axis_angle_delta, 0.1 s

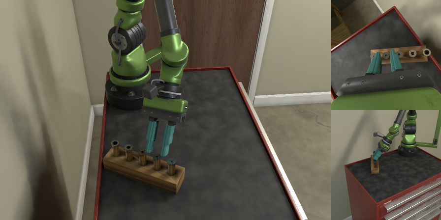R 297 -210 100, 21 -53 -82, -93 -36 0, 27. Camera 662 -618 651, -50 60 -62, 77 64 0

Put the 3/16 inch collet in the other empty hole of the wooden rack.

position: -0.5 1.4 3.7; rotation: 0.53 0.75 0.39 0.1; gripper: 6.7
